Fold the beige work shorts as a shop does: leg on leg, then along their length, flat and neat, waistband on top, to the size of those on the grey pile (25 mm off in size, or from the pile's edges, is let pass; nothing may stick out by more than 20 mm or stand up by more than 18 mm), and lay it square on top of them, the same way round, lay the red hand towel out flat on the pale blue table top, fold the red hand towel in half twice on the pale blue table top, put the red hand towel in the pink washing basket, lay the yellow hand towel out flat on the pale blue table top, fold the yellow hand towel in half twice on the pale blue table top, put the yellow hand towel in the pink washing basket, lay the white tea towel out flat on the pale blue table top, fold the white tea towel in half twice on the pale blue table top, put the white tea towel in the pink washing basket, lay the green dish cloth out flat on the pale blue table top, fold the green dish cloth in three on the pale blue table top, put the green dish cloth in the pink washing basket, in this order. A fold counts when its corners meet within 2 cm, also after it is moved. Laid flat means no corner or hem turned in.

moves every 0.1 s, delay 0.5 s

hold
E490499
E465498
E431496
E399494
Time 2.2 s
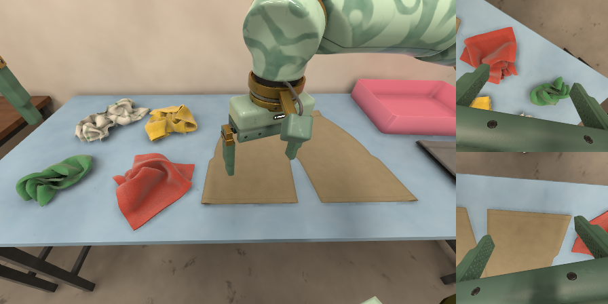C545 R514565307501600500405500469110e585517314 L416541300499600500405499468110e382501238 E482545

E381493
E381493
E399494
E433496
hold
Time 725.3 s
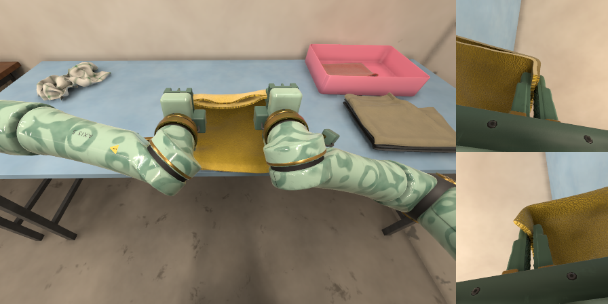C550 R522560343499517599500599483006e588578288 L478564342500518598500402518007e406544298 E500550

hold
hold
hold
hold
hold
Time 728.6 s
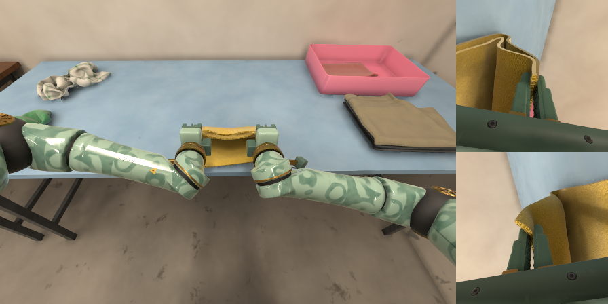C550 R521599352500531595499595469006e592584281 L478601351499531595500405531007e411557298 E500550

R500502498
L500500499
hold
hold
R501501499499499500500 L501501498500499500500
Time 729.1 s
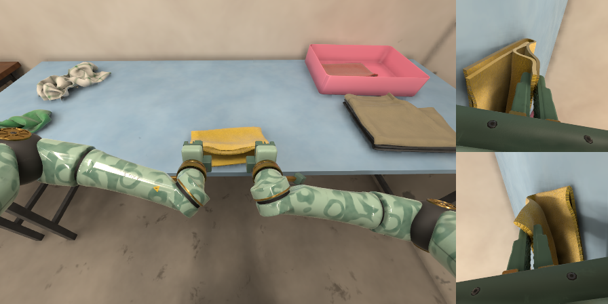C550 R521608346500534594499594466006e592588278 L478609346499534594500406534007e411562297 E500550

R502503499499497500500 L501504496499497500500
R503506499499495500500 L501506495498496500500
R505508499498494499500 L501508493498495500500
R505508498498494499500 L502509492499494499500
R505508498498494500500e514489500 L502509492499494499500
R504507498498495500500e511490500 L501507494499495500500
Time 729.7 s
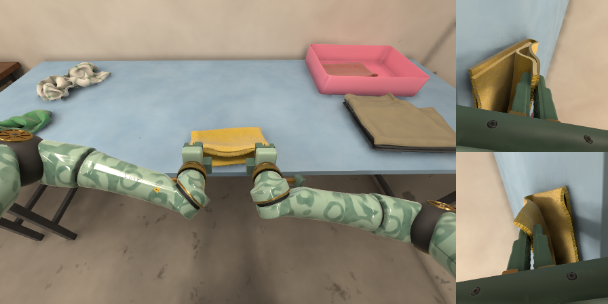C550 R522609346499535594500594465006e593587278 L478610345498534594500406534007e412563296 E500550

R503505499499496500500 L501505496499496500500
L500502498499498500500
hold
hold
hold
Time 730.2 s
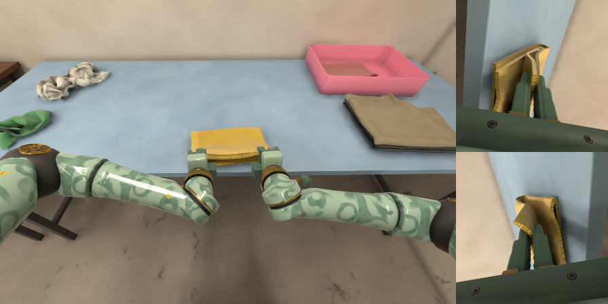C550 R524613345489537592504593463006e600583277 L478614341489537592495407536007e416571294 E500550

R500500499500500499506 L499499500500499500506
R500499500500500499518 L499499500500499500518
R499496501 L500497501
R499493502500500500506 L500494501500500500506
R500494500 L500494501
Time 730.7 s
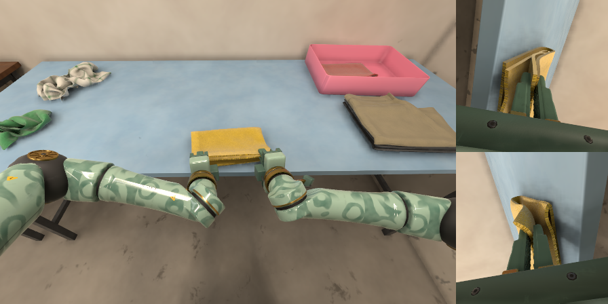C550 R524614345486538592505593463006e601582277 L479615341487538592495407537007e417572294 E500550

R501496498 L500496498
R501498493 L501497493e500501500
R501499488 L502499488e501504498
R502499485 L503499485e501508496
R502499484500500500497 L503499484500500500497e500510495
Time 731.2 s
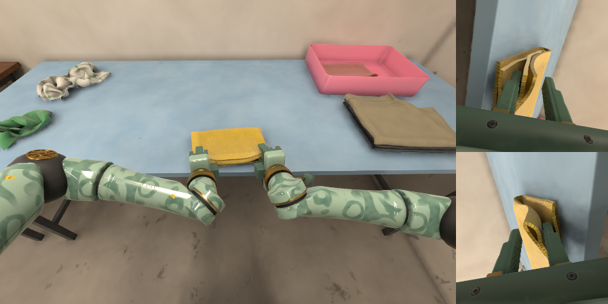C550 R524612345487538592506593463030e601581277 L478614342486537592494407537030e416571294 E500550

R502500485499500500500 L502500486499500500500
R502500487498500500500 L502500487498500500500
R502499487498500500500 L502500487498500500500
R502499488498500500500 L502500487
R501500492 L501500492499500500500
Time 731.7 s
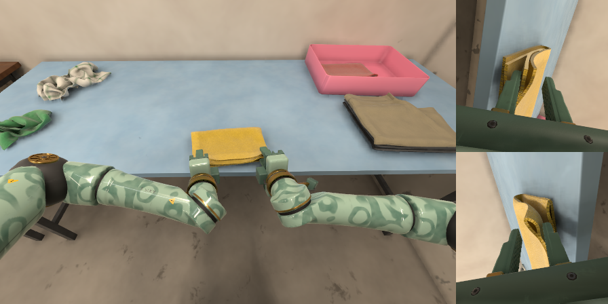C550 R525612340487538592506593463029e602582276 L479613336486538592494407537030e417573293 E500550

R500500497500500500497 L500500497499500500497
R500500500500500500497
hold
hold
hold
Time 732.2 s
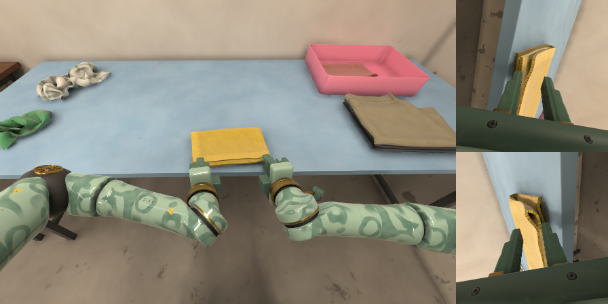C550 R526611334486541590506591460027e604583273 L480613330486540591494408540027e417578291 E500550

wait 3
R500497501497501499503 L500497500497500499503
R499494503493501499506 L500494501493500499506
R498491505489501498500e496489513 L500491503489500498500e496487506
R498490507486500498504 L500489504486500498504e495483508
R498490508485500498500 L500489504485501497500e494482508
R498491508484501498504 L500491505484501497504e494483507
